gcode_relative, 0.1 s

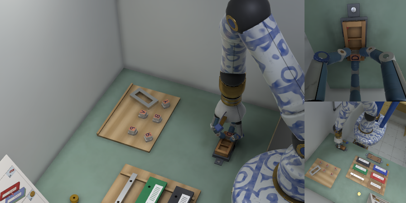R 315 -181 43, -2 2 -100, 83 -55 -3, 21, tips 0 -19 146, 16 9 146, -16 9 146. Base. Camera 48 851 1247, 32 -63 -71, -91 -41 -5

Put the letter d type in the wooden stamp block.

G91 G1 X0.0 Y0.0 Z0.0 A0.0 B0.0 C0.0 S17.0
M100 (thumb) 0.0 -1.0 0.8
